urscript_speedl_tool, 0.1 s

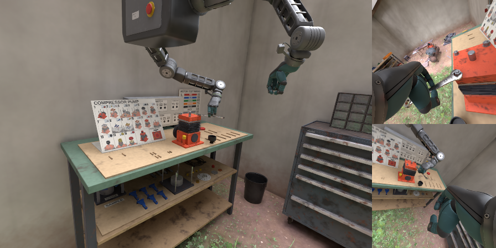R 360 43 741, -1 100 0, -6 0 100, 7, tips 17 31 106, 18 62 107, 7 44 74, -10 40 66. L 168 229 1128, -3 100 -5, 31 6 95, 3, tips 18 -34 106, 18 -57 107, 7 -45 62, -10 -43 55. Base. Camera 425, 2 24 97, 100 -6 0

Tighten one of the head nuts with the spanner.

speedl(in_tool([0.000, 0.000, 0.000, 0.00, 0.00, 0.00]), a=5) # right
rq_move(239) # right
set_thumb([0.000, 0.000, 0.000]) # right
set_index([0.000, 0.000, 0.000]) # right
set_middle([0.000, 0.000, 0.000]) # right
set_ring([0.000, 0.000, 0.000]) # right
speedl(in_tool([0.009, -0.042, 0.000, -0.09, 0.06, 0.66]), a=5) # left
rq_move(255) # left
set_thumb([0.000, 0.000, 0.000]) # left
set_index([0.000, 0.000, 0.000]) # left
set_middle([0.000, 0.000, 0.000]) # left
set_ring([0.000, 0.000, 0.000]) # left
set_base([0.000, 0.000, 0.00])
